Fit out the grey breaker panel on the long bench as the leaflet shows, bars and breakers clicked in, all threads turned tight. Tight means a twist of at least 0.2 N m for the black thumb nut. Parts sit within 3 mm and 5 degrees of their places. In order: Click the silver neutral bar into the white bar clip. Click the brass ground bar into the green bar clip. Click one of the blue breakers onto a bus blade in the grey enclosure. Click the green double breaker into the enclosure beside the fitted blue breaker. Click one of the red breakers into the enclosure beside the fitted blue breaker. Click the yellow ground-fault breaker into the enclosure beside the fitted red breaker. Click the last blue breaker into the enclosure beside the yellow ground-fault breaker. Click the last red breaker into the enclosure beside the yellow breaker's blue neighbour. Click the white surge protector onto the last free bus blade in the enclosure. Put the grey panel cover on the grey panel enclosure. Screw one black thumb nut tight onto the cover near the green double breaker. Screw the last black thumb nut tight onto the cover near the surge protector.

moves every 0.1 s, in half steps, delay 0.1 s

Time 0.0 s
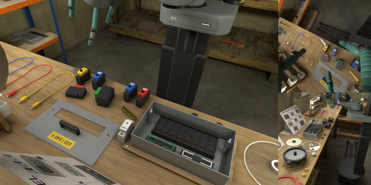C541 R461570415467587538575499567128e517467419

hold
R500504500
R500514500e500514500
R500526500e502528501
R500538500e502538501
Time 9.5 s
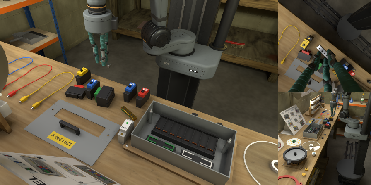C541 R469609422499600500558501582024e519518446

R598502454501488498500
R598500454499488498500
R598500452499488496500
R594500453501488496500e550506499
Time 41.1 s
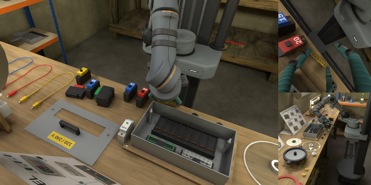C541 R535629396520577561524436573094e521537398

R509496498473502513500
R508504500467502516500
R507504498465504515500
R507506496465504515500
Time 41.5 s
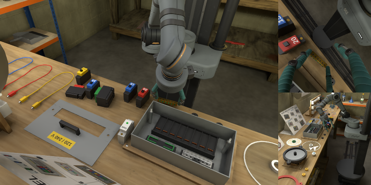C541 R537629395512589544530454584094e523530409

R507506496467504514500
R507508496467504514500
R506508493467504516500
R505508495465504515500
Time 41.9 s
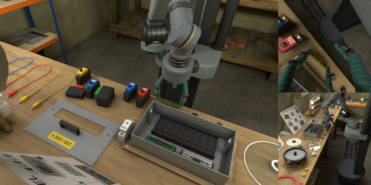C541 R538631394502598520537481591094e525523425

R504508495465502513500
R504510493465502513500
R505510491465504513500
R507510491465506513500
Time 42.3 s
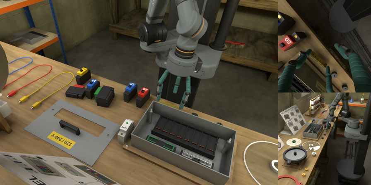C541 R539633393491599493539510592094e526520437

R505510491465506513500e512506530
R505510491465504513500
R505512491464504511500
R505516489464504511500
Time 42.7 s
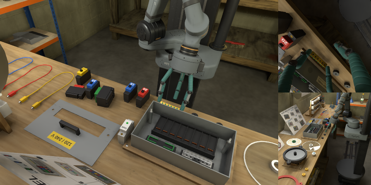C541 R540635391481593468539537584094e529520444

R507520491466504509500
R506516493478502504500
R503510497
hold
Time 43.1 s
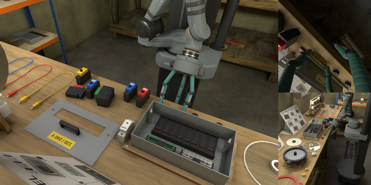C541 R541639390475584451538555575094e538525446

R498502499500500500510
R500500500499500502509
R500500500
R501500498500500500500
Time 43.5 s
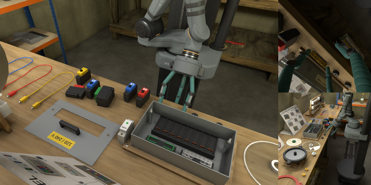C541 R541639390475584451538555575102e539525445

hold
R500500500
hold
hold
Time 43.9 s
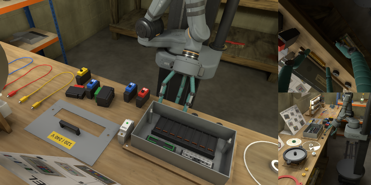C541 R541640390475584451538555575103e539525445

R503484505
R504468509502500499484
R501452513512500493500
R499442510526502488468
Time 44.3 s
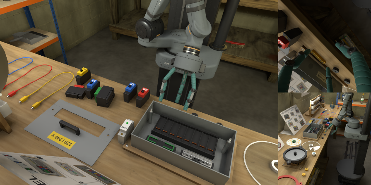C541 R542635391476585453538553576101e536523447

R496444493533500486500
R488454474533500484464
R482478460534500482500
R478504452534500482466
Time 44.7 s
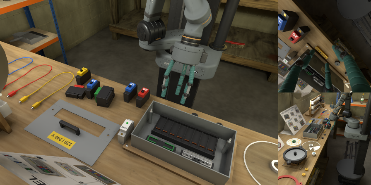C541 R540624388486595473544530585069e524519449

R483526462533498484500
R494536484531498484500
R500526500522498487500
hold
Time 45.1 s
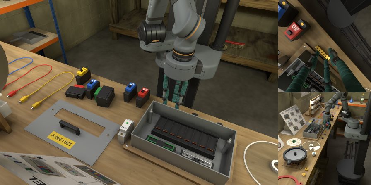C541 R537629382499600498545502589039e525522433

R499502502500500500500
hold
hold
hold
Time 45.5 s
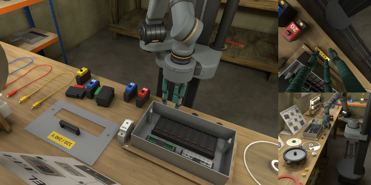C541 R537630382500600500545500589039e525522430

R499478502
R499458502500502500512
R500450500502516501500
R500450500504530501524
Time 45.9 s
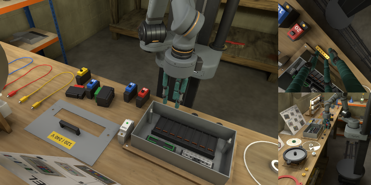C541 R537624383500600500547500588041e524521433

R500450500504536499500
R500450500502538499524
R499452502502538499500
R502452501504536499518
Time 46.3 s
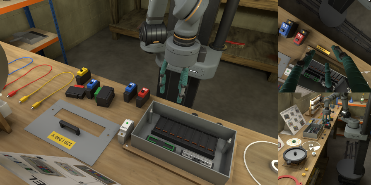C541 R537613383501600502569498572073e523520436

R502452501504536501500
R500452500504536501520
R499460502504536501500
R500470500504538499510
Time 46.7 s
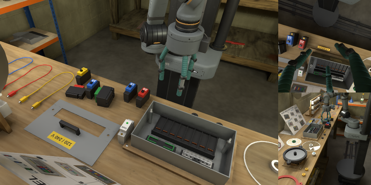C541 R537602383502600504586496551099e523519438

R500476500504538499500
R500474500504536501500
R500474500504536501500
R502474501506536502500
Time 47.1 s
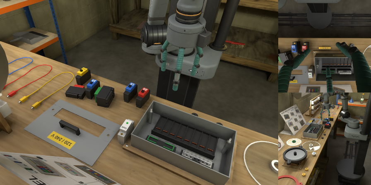C541 R537596383503600506597496525104e523519437

R501478502506536502500
R503484505504536501500
R503500505504536501500
R501516502506536502500
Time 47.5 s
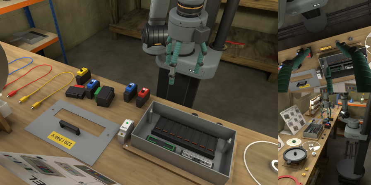C541 R538592383504600508600496497104e524519436

R500526500506536502500
R500528500503536503500
R499526502503536503500
R501528502504536501500
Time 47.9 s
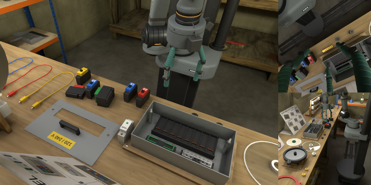C541 R538598384505599510595499470105e524519435

R500538500506536502500
R500550500505536504500
R500554500505536504500
R500554500503536503500
